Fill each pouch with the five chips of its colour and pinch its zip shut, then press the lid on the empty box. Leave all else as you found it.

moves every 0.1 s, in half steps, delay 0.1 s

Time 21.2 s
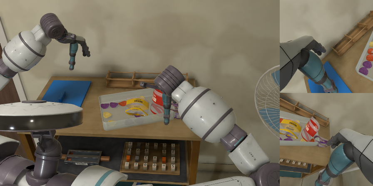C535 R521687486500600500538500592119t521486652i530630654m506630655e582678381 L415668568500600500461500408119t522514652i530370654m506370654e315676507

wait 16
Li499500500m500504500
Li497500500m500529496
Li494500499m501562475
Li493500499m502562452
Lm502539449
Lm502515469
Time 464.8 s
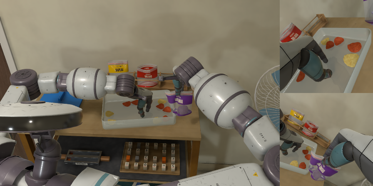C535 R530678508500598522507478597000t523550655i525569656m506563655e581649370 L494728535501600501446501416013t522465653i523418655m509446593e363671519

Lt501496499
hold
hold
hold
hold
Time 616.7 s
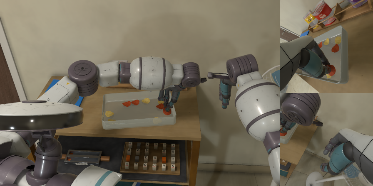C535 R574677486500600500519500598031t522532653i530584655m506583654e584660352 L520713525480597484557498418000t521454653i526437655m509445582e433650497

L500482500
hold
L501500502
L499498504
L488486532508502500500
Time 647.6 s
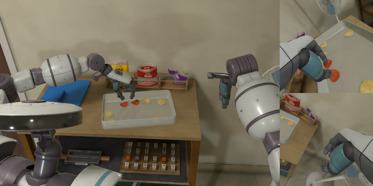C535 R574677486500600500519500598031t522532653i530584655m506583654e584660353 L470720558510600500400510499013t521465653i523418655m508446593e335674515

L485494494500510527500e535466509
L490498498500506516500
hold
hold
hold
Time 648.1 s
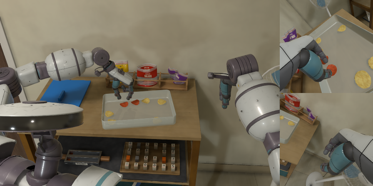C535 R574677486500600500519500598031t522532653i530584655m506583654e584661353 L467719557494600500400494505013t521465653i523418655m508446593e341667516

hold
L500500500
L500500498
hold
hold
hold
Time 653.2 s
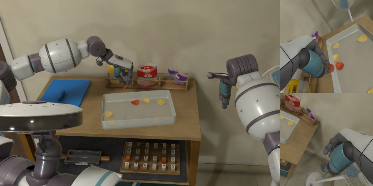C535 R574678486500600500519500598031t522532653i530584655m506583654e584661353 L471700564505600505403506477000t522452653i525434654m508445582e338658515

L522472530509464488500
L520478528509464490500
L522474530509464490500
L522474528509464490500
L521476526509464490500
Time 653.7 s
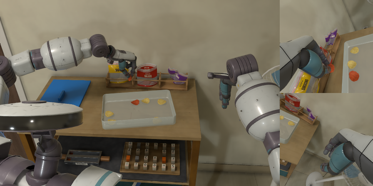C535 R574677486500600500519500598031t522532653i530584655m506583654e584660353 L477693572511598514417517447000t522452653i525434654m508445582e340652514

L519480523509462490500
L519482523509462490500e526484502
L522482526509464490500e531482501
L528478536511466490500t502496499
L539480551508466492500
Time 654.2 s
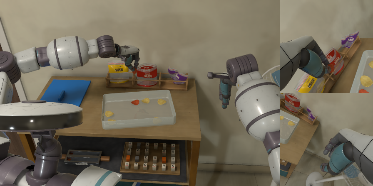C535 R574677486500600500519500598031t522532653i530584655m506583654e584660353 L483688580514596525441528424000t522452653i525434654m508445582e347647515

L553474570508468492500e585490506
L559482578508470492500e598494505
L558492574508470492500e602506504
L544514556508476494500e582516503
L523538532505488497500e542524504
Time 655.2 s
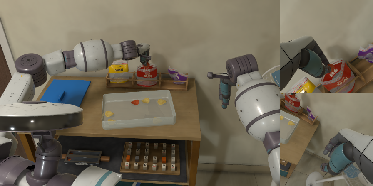C535 R574677486500600500519500598031t522532653i530584655m506583654e584660353 L498694601513593535470538412000t522452653i525433654m508445582e374652517

L500502498
hold
hold
hold
hold
hold
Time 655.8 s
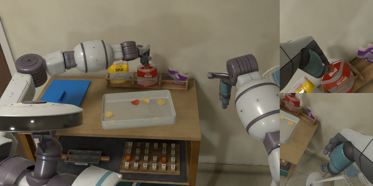C535 R574677486500600500519500598031t522532653i530584655m506583654e584660353 L498694601513593535470538412000t522452653i525433654m508445582e374652517

hold
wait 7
Lt501497499i500502499
Lt500499500i500501500
Lt500501500i500499500
hold
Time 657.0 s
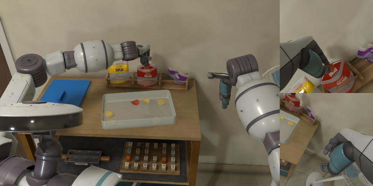C535 R574677486500600500519500598031t522532653i530584655m506583654e584660353 L498694601513593535470538412000t522452653i525433654m508445582e374652517

Lt500501500i500499500
Lt501501500i500499500
Lt500504500i499496500
Lt500508500i499491500m500500503
Lt499511500i498488500m500502505
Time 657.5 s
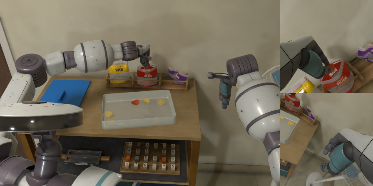C535 R574677486500600500519500598031t522532653i530584655m506583654e584660353 L498694601513593535470538412000t522455653i525431654m508445582e374652517

Lt500508500m500501505
Lm500501505
Lt500501500m500500503
Lm500500503
Lm500499503
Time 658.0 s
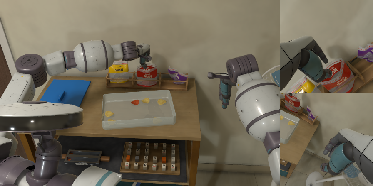C535 R574677486500600500519500598031t522532653i530584655m506583654e584660353 L498694601513593535470538412012t522465653i523419655m508447590e374652517

hold
hold
L499494498
L498472491
L495454480500506500500
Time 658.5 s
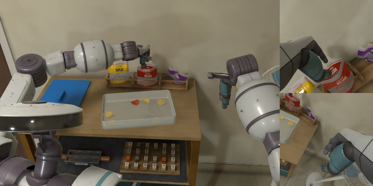C535 R575677486500600500519500598031t522532653i530584655m506583654e584660353 L498694601513593535470538412013t522465653i523419655m508446592e374652517

L486464457500520500500e451480498
L478484439500530500500e426488499
L475504434498536501500e422504500
Re500498502 L478518437498538501500e426512499
L484518455498538501500e439512497
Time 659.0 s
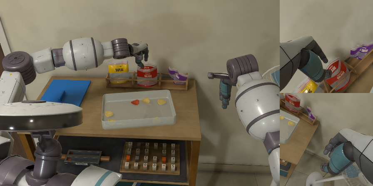C535 R574677486500600500519500598031t522532653i530584655m506583654e584660353 L494688588518593533453538420013t522465653i523419655m508446592e360649517

Re500504500 L489518469498538501500e453510499
L492516475496536499500
L490524473496536501500
L489522470498538500500
L489524470498538500500
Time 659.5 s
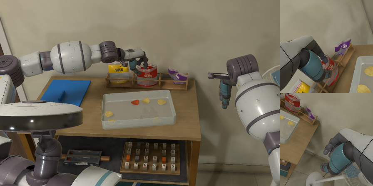C535 R575677486500600500519500598031t522532653i530584655m506583654e584660353 L492693577527593523427536442013t522465653i523419655m508446592e346653516

L488522472498538501500e478516499
L492520475498538501500e485524501
L493520480496536499500e487534501
Re500500500 L494518484496536499500
L493520486498538501500
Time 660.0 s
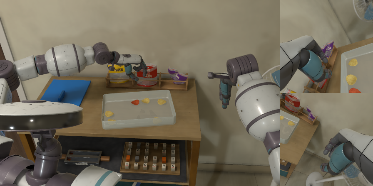C535 R575677486500600500519500598031t522532653i530584655m506583654e583659352 L490698571532594513412535467013t522465653i523419655m508446592e342658516

L496528485498536501500
L494542476498528500500e500550502
L489566469498522500500e494548501
L492576475498514500500e492548498
L497570487498508500500e497546497
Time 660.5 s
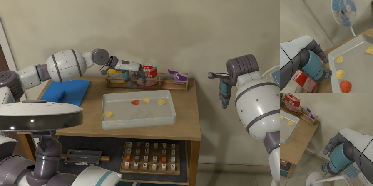C535 R575677486500600500519500598031t522532653i530584655m506583654e584660353 L487708564534594503406534493013t522465653i523419655m508446592e341672517

L501542496500504500500e500528498
Le502508500
hold
hold
hold
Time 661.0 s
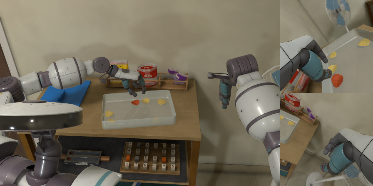C535 R575677486500600500519500598031t522532653i530584655m506583654e584660353 L487717562534594501406534496013t522465653i523419655m508446592e341678516

L500504500
L506524499
L510544500
L510546500
L502532500e500514498
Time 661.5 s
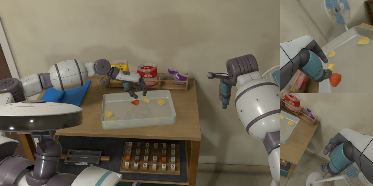C535 R574677486500600500519500598031t522532653i530584655m506583654e584660353 L488722562534594501406534496013t522465653i523419655m508446592e342681517

L489514495e488502497
L478504488e478494497
L473502485t500501501
L476500488
L485500494
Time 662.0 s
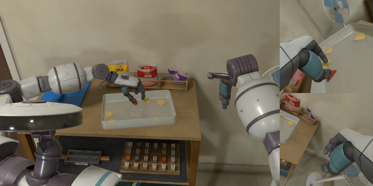C535 R574677486500600500519500598031t522532653i530584655m506583654e584660353 L485726560534594502406534496011t522464653i523419655m508446592e339682516

L495498497
L500474500t500502500
L502450500
L500458500
L500484498t500499500
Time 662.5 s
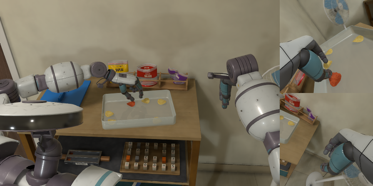C535 R575677486500600500519500598031t522532653i530584655m506583654e584660353 L483721560534594502406534496013t521466653i523419655m508446592e336680515

Lt500499500
hold
L500500500500500502500
L497500497502492509500
L493500496506484518500e503436503
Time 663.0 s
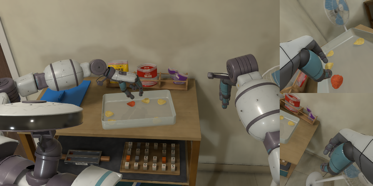C535 R574677486500600500519500598031t522532653i530584655m506583654e584660353 L483719560534594501406534496013t521465653i523419655m508446592e337679515

L491498494508480525500
L491496494510478527500
L491498494512476528500
L491500496512476528500
L491500496510476527500e535434500
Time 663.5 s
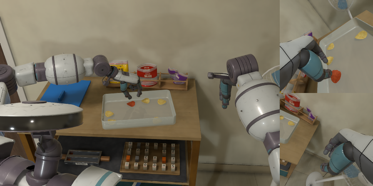C535 R575677486500600500519500598031t522532653i530584655m506583654e584660353 L480719559512598513403514480013t521465653i523419655m508446592e339661516

L493500494510476527500e539444499
L493498496508478525500e537456499
L495502495507482520500e539464499
L497502497505490514500
hold
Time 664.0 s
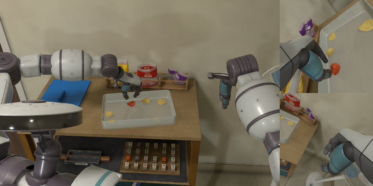C535 R574678486500600500519500598031t522532653i530584655m506583654e584660353 L477719558487597520408496461013t521465653i523419655m508446592e348648515

hold
hold
L507526498
L514548495
L511550497
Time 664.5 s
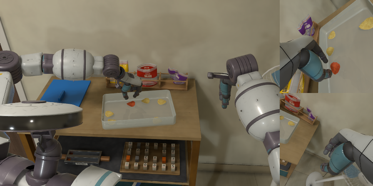C535 R574677486500600500519500598031t522532653i530584655m506583654e584660353 L477721558484596521409494460013t521465653i523419655m508446592e350647515

L504534499
L500516500
hold
hold
Li500500501
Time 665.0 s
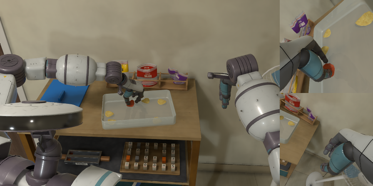C535 R574677486500600500519500598031t522532653i530584655m506583654e584660353 L478728557484596521409494460013t521465653i523419654m508446593e352651517

L498504500t500498500
L496502499501500496500t500495500i500503500
L495502497502500492500i501506500
L492500498t500495500
L494500499t500496500i501506500
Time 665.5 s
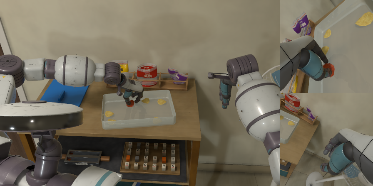C535 R575677486500600500519500598031t522532653i530584655m506583654e584660353 L478728557487597522409497460007t522461653i523422655m508446593e350652516

L494500499t500496500i501506500
L497500497t500496500i501506500
L497500497t500496500i501506500e497492497
L494500499t500495500i501506500
L494500499t499495500
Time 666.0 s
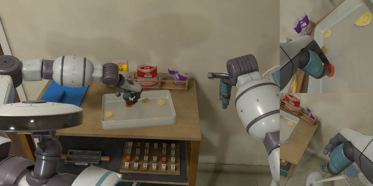C535 R575677486500600500519500598031t522532653i530584655m506583654e584660353 L477728556488597522409498460000t522455653i525431655m508446593e348652516

L494500499t500498499i500504498
Lt501496498i501506497m500500496
L500500500
L500498500t501494499i501506499m500500496
L500494500m500500496
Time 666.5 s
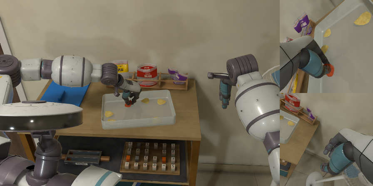C535 R574677486500600500519500598031t522532653i530584655m506583654e584660353 L476728556488597522409498460000t521453653i525434655m508446589e347651516

L500494500
L502492500m500500496
L505484503
L511474505m500499497
L509454504
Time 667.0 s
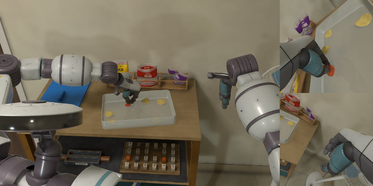C535 R574677486500600500519500598031t522532653i530584655m506583654e584660353 L476725556488597522409498460000t521452653i525435655m509446584e347651516

L506434501e504464493
L502418500e498454489
L502416500
L500444500
hold
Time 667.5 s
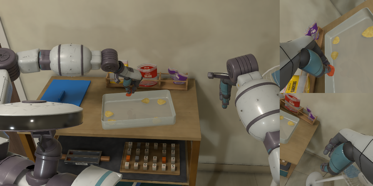C535 R574677486500600500519500598031t522532653i530584655m506583654e584660353 L478707557488597522408498460000t521452653i525435655m509445582e348642514

hold
hold
Lt502495498
hold
L504492509503494497500
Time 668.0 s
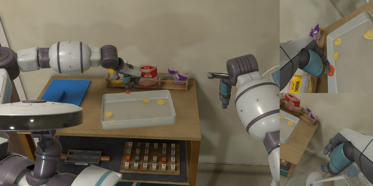C535 R574677486500600500519500598031t522532653i530584655m506583654e584660353 L478706557488597522409498460000t521452653i525435655m509445582e348641514

L511480523505482489500
L514468534504474483500
L515464539505468481500
L517462541507466481500e513490499
L519462540507466479500e516490500
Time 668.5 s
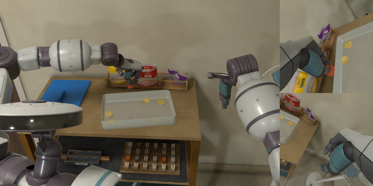C535 R574677486500600500519500598031t522532653i530584655m506583654e584660353 L480700563494597523417508444000t522452653i525435655m509445582e349641514

L519464540507468479500e516492500
L515466539507468479500e518494500
L516470537507466479500
L516472537507466479500
L523474549506470483500
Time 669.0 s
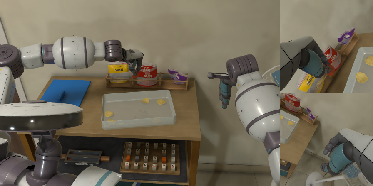C535 R574677486500600500519500598031t522532653i530584655m506583654e584660353 L485690574505596528442526423000t522452653i525435655m509445582e354639514

L533468574506474485500e557498504
L544472591505478487500e573500503
L547484596507478487500e581516505
L536510579506482491500e567524504
L522536546e540524504
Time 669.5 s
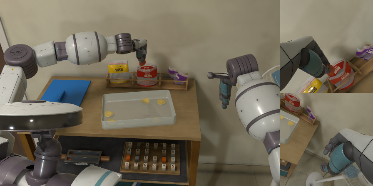C535 R575677486500600500519500598031t522532653i530584655m506583654e584660353 L495683594511594534467535413000t522452653i525435655m509445582e369641515

L508552518502498499500
L501554504t503495499
L500538502
L500520500
hold
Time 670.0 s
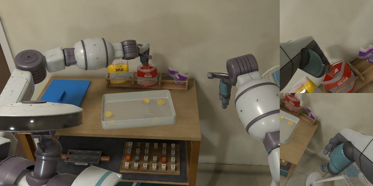C535 R574677486500600500519500598031t522532653i530584655m506583654e584660353 L498694601512593535471537412000t522453653i525435655m509445582e375648517

hold
hold
hold
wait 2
Lt501497499i500502499
Lt500501500i500501500
